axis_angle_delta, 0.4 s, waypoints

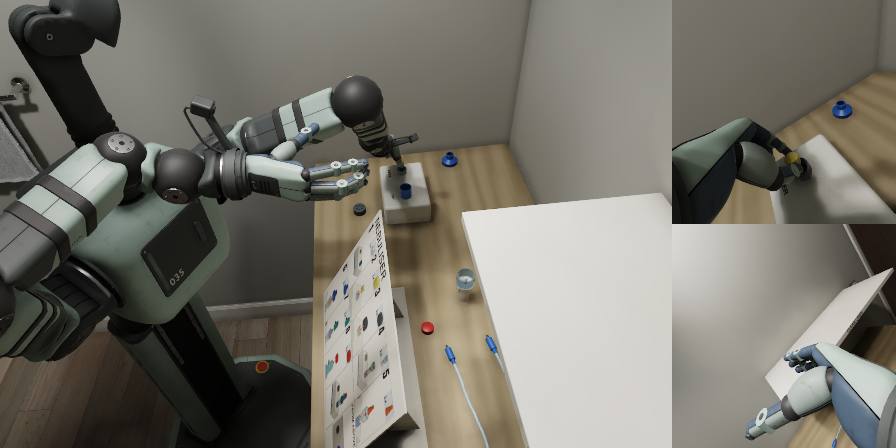R 427 85 1379, 39 92 -2, 91 -39 -11, 81, tips 13 -10 103, 18 89 104, 3 90 105, -11 90 102. L 260 626 910, 30 20 -93, 55 -83 0, 5, tips 13 -27 104, 13 -52 105, 5 -37 54, -9 -36 48. Base. Camera 717 -341 1755, -42 57 -70, 87 48 -12

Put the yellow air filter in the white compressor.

right position: 0.0 0.1 0.0
left position: 0.3 -0.1 -1.6; rotation: 0.53 -0.83 -0.18 0.4; gripper: 0.0; thumb: 0.0 -0.4 -0.1; index: 0.1 0.5 -0.1; middle: 0.0 0.0 0.1; ring: 0.0 0.1 0.1
base: 0.0 0.0 0.0
